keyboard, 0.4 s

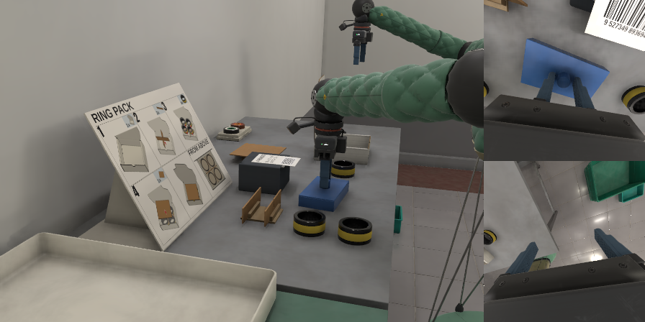R 487 208 2098, 0 100 0, 41 0 91, 110. L 210 410 1170, 0 100 0, 28 0 96, 35. Base. Camera 457, 0 29 96, 100 -1 0

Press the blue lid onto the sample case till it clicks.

L> f6
